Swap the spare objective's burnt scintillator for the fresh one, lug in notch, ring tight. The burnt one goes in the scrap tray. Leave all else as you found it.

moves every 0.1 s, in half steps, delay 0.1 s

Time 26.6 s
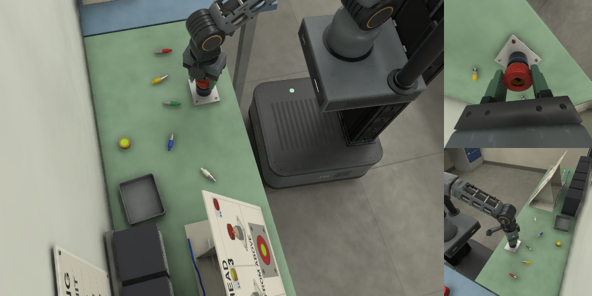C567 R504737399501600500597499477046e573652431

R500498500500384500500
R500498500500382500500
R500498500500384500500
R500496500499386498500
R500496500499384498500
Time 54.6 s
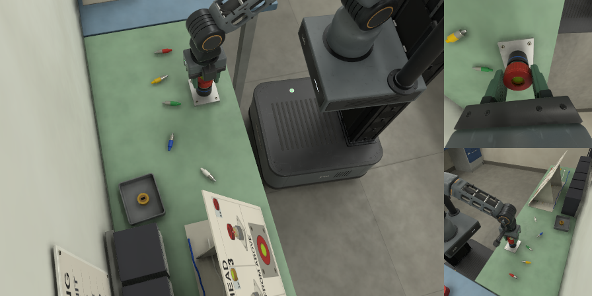C567 R504737399501600500599499512045e573652431

R500502500499616498500
R500502500499616498500
R501502502500618500500
R501502502501616497500
R501502502501616497500
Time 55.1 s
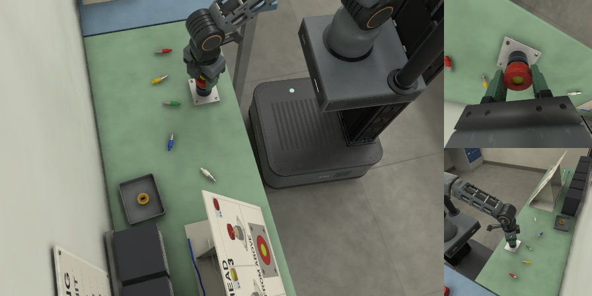C567 R504737399500600500560499420045e573652431

R501502502500614500500
R501502502500616500500
R501502502500616500500
R501502502500616500500
R501500502499616498500
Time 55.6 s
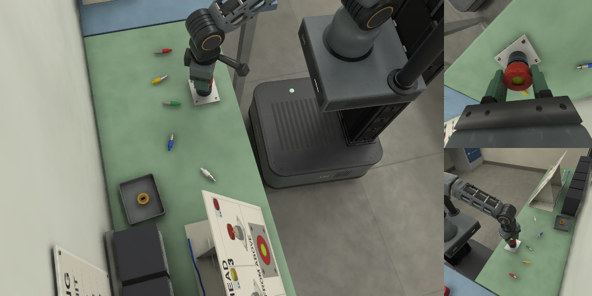C567 R504737399501600500461500408045e573652431

R501500502499616498500
R501500502502616499500
R501500502502616499500
R503500501502616499500
R502500499502616499500
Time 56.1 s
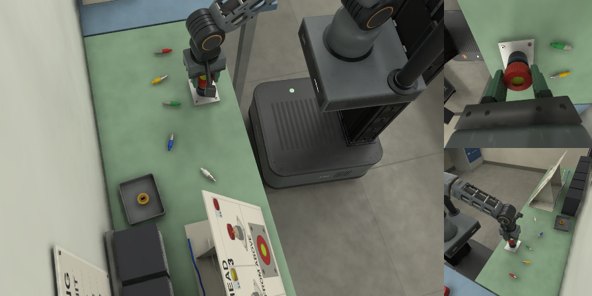C567 R504737399500600500401500487045e573652432

R502500499499616498500
R502500499499612498500
R502500499499594498500
R502500499499572498515
R500500500499544498509
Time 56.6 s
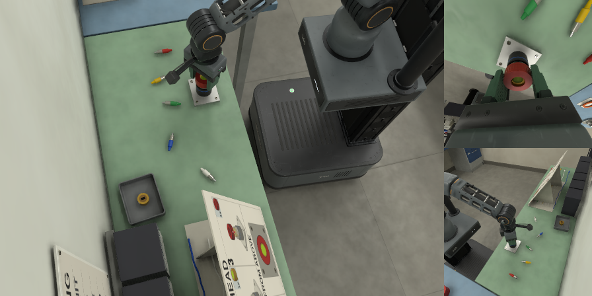C567 R504737399500600500431500573045e573652431

R500500500499522498500
hold
hold
hold
hold
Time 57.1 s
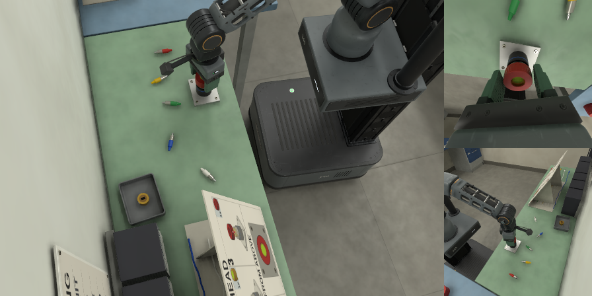C567 R504737399501600499443501582054e573652431

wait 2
R500500500500464500500
R500500500500428500500
R500500500500402500500
R500500500500390500500
R500500500500384500500
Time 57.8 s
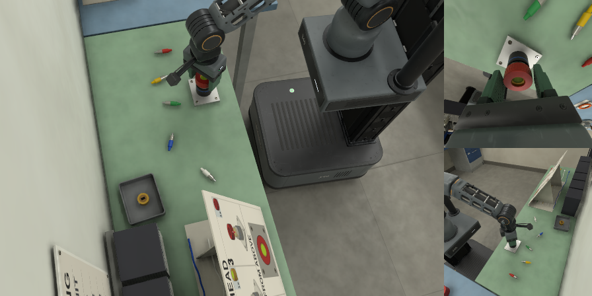C567 R504737399501600500409501542054e573652431

R500500500498384501500
R500500500498386501500
R500500500500384500500
R500500500500382500500
R500500500500384500500
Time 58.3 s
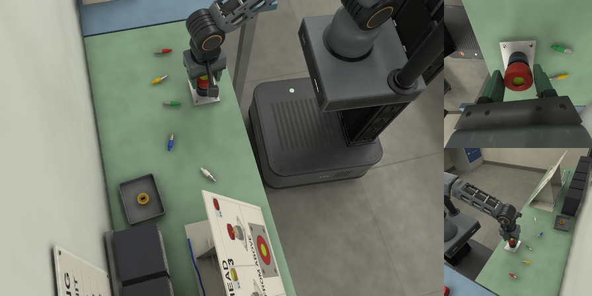C567 R504737399501600500418501443054e573652431

R500500500498384501500
R500500500498384501500
R500500500500384500500
R500500500500384500500
R500500500500384500500
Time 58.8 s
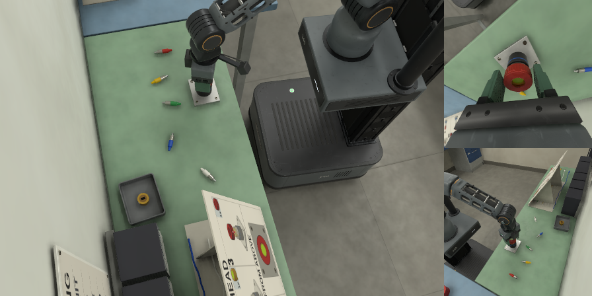C567 R504737399501600500508500400054e573652431

R500500500500384500500
R500500500500384500500
R500500500500384500500
R500500500498384501500
R500500500498384501500
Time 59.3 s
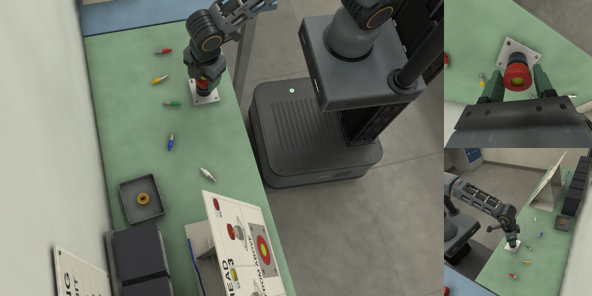C567 R504737399501600500590499457054e573652431

R500500500500384500500
R498500501500386500500
R500500500500394500500
R501498502500410500481
R500498500500442500500
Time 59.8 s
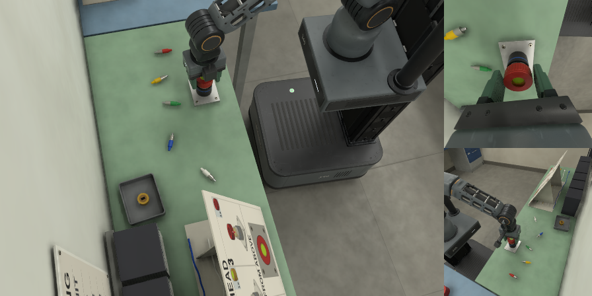C567 R504737399501600500585499552054e573652431

R500500500498474501500
R500502500500492500500
R500500500500498500500
hold
hold
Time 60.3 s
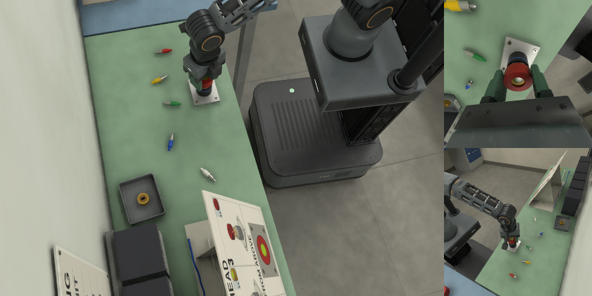C567 R504737399501600500574499567046e573652431

hold
hold
R500500500500536500500
R500500500500574500500
R500500500500598500500
R500500500502608499500
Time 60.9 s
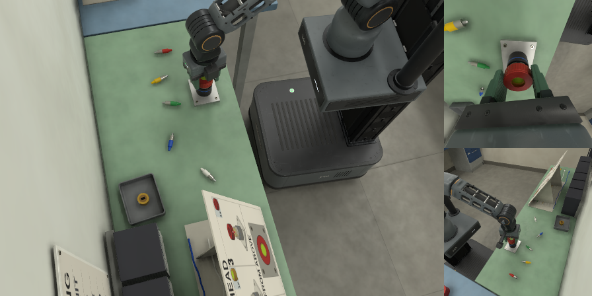C567 R504737399501600500595499530046e573652431

R501500502502614499500
R501500502500616500500
R500500500500616500500
R500500500500616500500
R500500500499616498500
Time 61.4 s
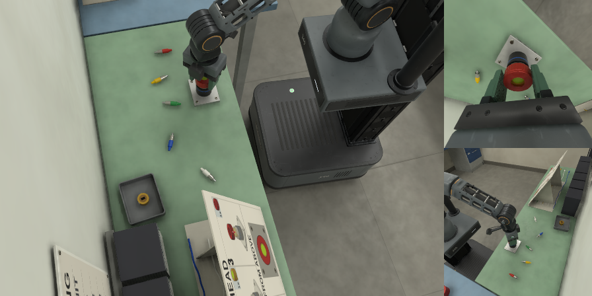C567 R504737399501600500574499433046e573652431

R500500500499616498500
R500500500502616499500
R500500500499618498500
R500500500500616500500
R500500500500616500500
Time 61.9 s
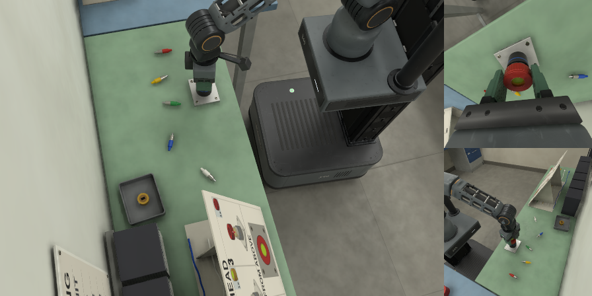C567 R504737399501600500480500402046e573652431

R500500500500616500500
R500500500500616500500
R500500500500616500500
R500500500500618500500
R500500500500618500500
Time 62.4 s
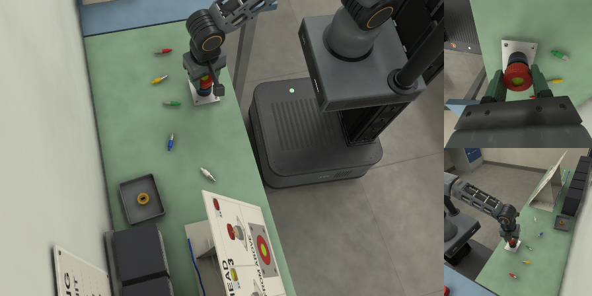C567 R504737399500600500405500468046e573652431

R500500500499616498500
R500500500499616498500
R500500500501614497500
R500500500501606497500
R500500500501590497514
